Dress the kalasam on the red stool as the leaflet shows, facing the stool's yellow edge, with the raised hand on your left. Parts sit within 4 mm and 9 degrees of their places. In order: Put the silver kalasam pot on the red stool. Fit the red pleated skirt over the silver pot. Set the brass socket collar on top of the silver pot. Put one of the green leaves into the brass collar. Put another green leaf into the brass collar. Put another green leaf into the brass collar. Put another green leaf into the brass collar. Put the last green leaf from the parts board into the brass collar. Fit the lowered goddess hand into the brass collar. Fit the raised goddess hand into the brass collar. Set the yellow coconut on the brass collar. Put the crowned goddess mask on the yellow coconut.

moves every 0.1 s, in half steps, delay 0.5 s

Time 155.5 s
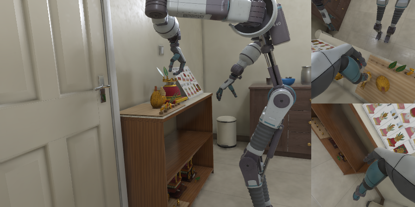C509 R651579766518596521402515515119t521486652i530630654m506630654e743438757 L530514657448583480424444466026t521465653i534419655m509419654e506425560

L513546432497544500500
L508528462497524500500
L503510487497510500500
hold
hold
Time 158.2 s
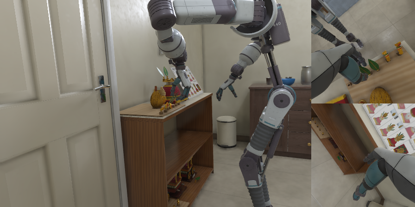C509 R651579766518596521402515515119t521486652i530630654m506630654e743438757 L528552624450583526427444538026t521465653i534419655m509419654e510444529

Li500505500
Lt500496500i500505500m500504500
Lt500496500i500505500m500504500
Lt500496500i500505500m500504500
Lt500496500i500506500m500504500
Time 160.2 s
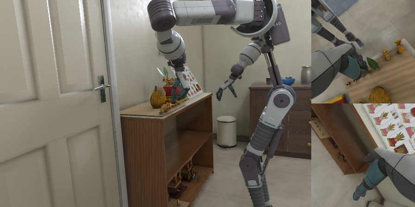C509 R651580766518596521402515515119t521486652i530630654m506630654e743438757 L528553625450583526427444538000t522452653i534435655m509432654e510444529

L500422500
L499438502
L500464500
L500484500
hold
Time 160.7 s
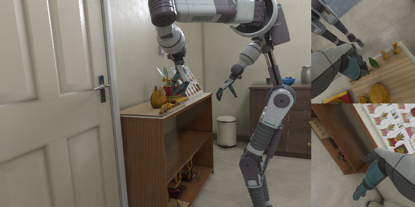C509 R651579766518596521402515515119t521486652i530630654m506630654e743438757 L528541624450583526427444538000t521453653i534436655m509432654e511439526

hold
hold
hold
hold
hold
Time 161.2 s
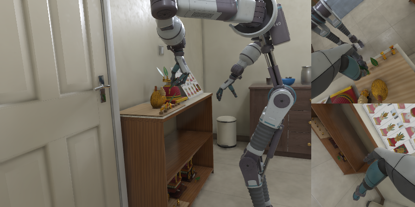C509 R651580766518596521402515515119t521486652i530630654m506630654e743438757 L528530624450583526427444538000t521453653i534436655m509432654e513432524

hold
Li499502499m499503499
L502498501
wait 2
L500492518500490500500
L502480541501476498500
L504462572500456497500e479478580
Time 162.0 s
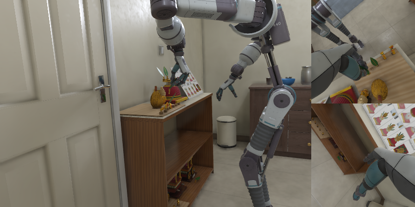C509 R651579766518596521402515515119t521486652i530630654m506630654e743438757 L528530624450583526427444538000t521453653i534436655m509432654e512432524

L506448600501438496500e477468607
L507438619501430496500e479466617
L507438621501426493500e486472615
L505436620502426494500e493470610
L504436619504426495500e501466606
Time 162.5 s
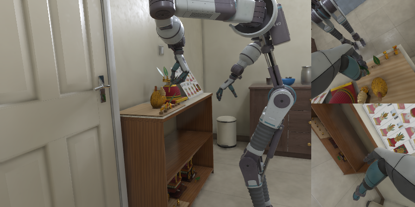C509 R651579765518596521402515515119t521486652i530630654m506630654e743438757 L528525632447583517421444524000t521453653i534436655m509432654e510430533

L504448622504426495500e505474602
L503456626505426497500e509478600
L502476630505426497500e512488603
L499488633507426498500e517492604
L499494633507432498500e524494605
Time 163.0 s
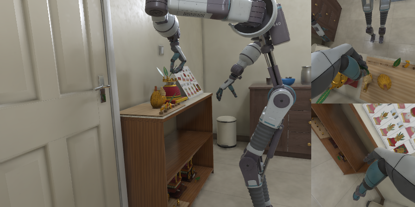C509 R651580766519596521402516515119t521486652i530630654m506630654e743438757 L529510660450585484419447474000t521453653i534436655m509432654e507423558

L500498629506442500500e527500604
L501500625504462501500e531508603
L502508615504482501500e532516598
L502514593504494501500e530518578
L501524567
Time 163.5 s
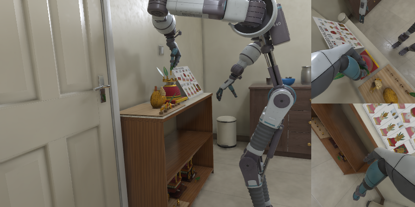C509 R651580766518596521402515515119t521486652i530630654m506630654e743438757 L531502693473587459454451426000t521453653i534436655m509433654e509418588

L500522540
L499518520
L498510506
L497504500
hold
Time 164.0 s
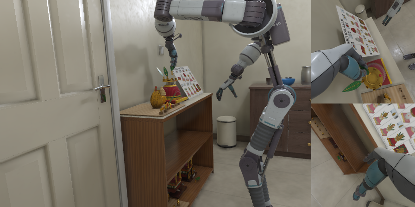C509 R651580766518596521402515515119t521486652i530630654m506630654e743438757 L532504723485588455474452416000t521453653i534436655m509433654e518420615

hold
hold
L500502500
L501506498
L501508498
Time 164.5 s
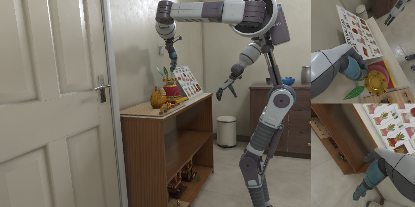C509 R651579766518596521402515515119t521486652i530630654m506630654e743438757 L532506727484588456473453416000t521453653i534436655m509433654e520424620

L500510497499498502500t501495499i499504499
L498510499
L500510500500500500500
L502510501
L500510500
L500510500
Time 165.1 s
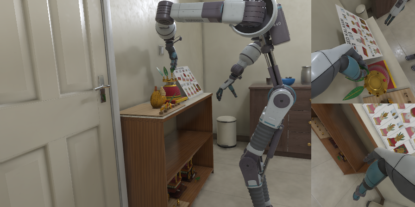C509 R651580766518596521402515515119t521486652i530630654m506630654e743438757 L532508727484588456473453416000t521453653i534436655m509433654e520424620

L500510500
L500510500
L500508500
hold
hold
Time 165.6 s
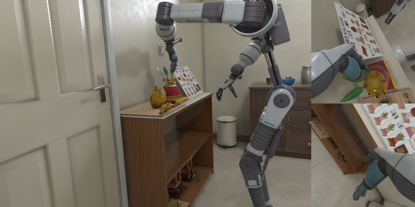C509 R651580766518596521402515515119t521486652i530630654m506630654e743438757 L532510726484588455474452416000t521453653i533436655m509433654e520426621

hold
Lt501497499i500501499m500501499
Lt499500500i500501500m500501500
Lt500501500i500499500m500499500
Lt500501500
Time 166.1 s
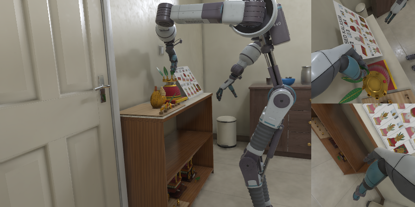C509 R651579766518596521402515515119t521486652i530630654m506630654e743438757 L532513726484588455474452416000t521453653i533436655m509433654e520427621

Lt500501500i500498500m500498500
Lt500501500i500498500m500498500
Lt500505500i500495500m500494500
Lt500506500i500488501m500490501
Lt500504500i500490500m500490501
Li500495500m500492501
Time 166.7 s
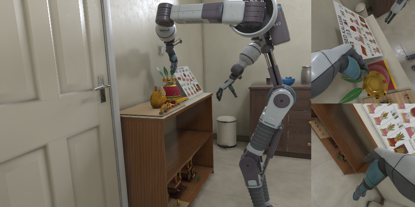C509 R651579766518596521402515515119t521486652i530630654m506630654e743438757 L532512726484588455474453416001t521455653i534435655m509432654e520427621

Li500499499
hold
L502500501t500503500i500497500m501496500
L507498504t500506500i500494500m501494500
L521494503m500497500e506486505
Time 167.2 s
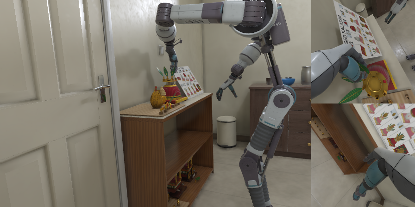C509 R651579766518596521402515515119t521486652i530630654m506630654e743438757 L532512726484588455474453416016t521460653i534424655m509422654e520427621

L540490500m500501500e506480505
L553488490t501500500m500504500e503478500
L560492473m500504500e496480486
L546492450500504500500i500501500e486480464
L522502422500514500500e474486441
L503518398497526500500e464498422
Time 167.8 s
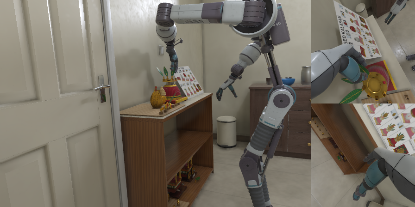C509 R651579766518596521402515515119t521486652i530630654m506630654e743438757 L535512727484588455474453416028t521465653i534419655m509414655e520424621

L489520383497540500500e462504409
L485520379497548500500e466506405
L486520380496552502500e470508406
L486522380496554502500e474510407
L486524378493554502500e478510402
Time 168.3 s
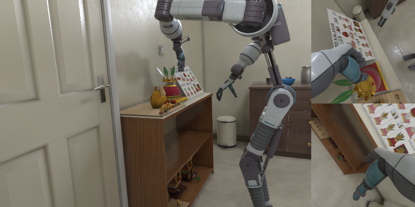C509 R651580766518596521402515515119t521486652i530630654m506630654e743438757 L546511714480588457468452418025t522465653i534419655m509419655e516420610

L485520376493554502500e484508402
L483522378496554502500e489508402
L483524378496554502500e492510396
L483522375495554503500e497506390
L484522374495554503500e504508385
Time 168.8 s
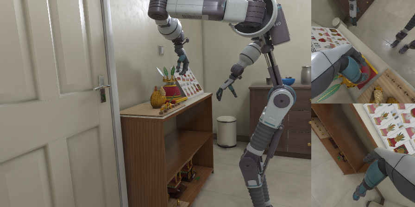C509 R651580766518596521402515515119t521486652i530630654m506630654e743438757 L542516683461587469436450441025t522465653i534419655m509419655e508422584

L483522375496554505500e510508380
L482524377496554505500e517510375
L482528374496554505500e527514370
L482534379496552505500e534518374
L484544392497550503500e538524385
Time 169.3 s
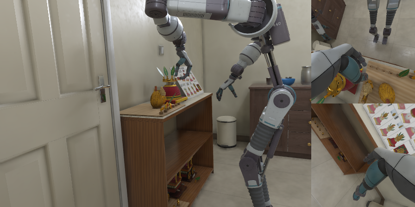C509 R651579766518596521402515515119t521486652i530630654m506630654e743438757 L539521654449585488418447476025t522465653i534419655m509419655e506424560

L486546415497542503500
L490538441496530502500
L493524468496518502500
hold
hold
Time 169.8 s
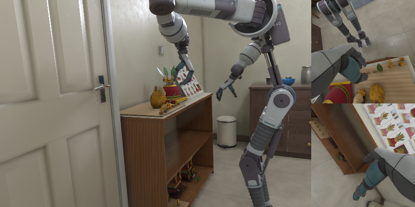C509 R651579766518596521402515515119t521486652i530630654m506630654e743438757 L535528622446583514419444518025t522465653i534419655m509419655e512427526

L500500500
hold
hold
L494508500
L489516507
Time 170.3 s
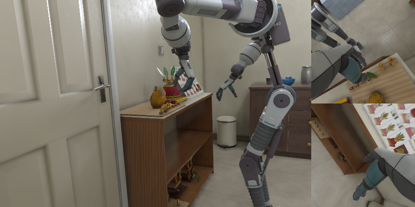C509 R651579766518596521402515515119t521486652i530630654m506630654e743438757 L533536609450582526427443538025t522465653i534419655m509419655e518432511

L482530511
L476540513500502500500
L471548515e491538513
L470550517e491544513
L473546514
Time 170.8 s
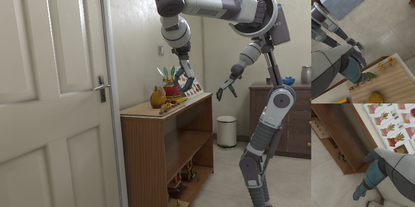C509 R651579766518596521402515515119t521486652i530630654m506630654e743438757 L532537609450582526427443538025t522465653i534419655m509419655e518433512

L477536512502500501500
L485524508
L493514505
hold
L500500500
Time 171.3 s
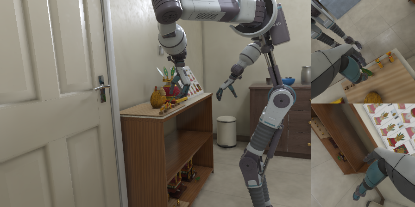C509 R651580766518596521402516515119t521486652i530630654m506630654e743438757 L526548613450583526427444539025t522465653i534419655m509419655e515439516

Lt500498500i500502500m500502500
Lt500495500i500506500m500506500
hold
Lt500495500i500506500m500506500
Lt500495500i500506500m500506500
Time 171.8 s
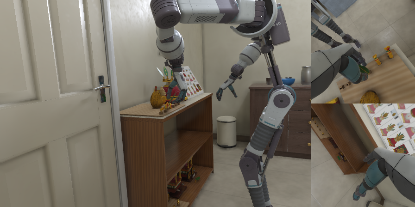C509 R651580766518596521402515515119t521486652i530630654m506630654e743438757 L523553615449582526427443539025t522465653i534419655m509419655e514442518

Li500506500m500506500
Lt500495500i500506500m500506500
Lt499495500i500506500m500506500
Lt499495500i500505500m500505500
Lt500495500
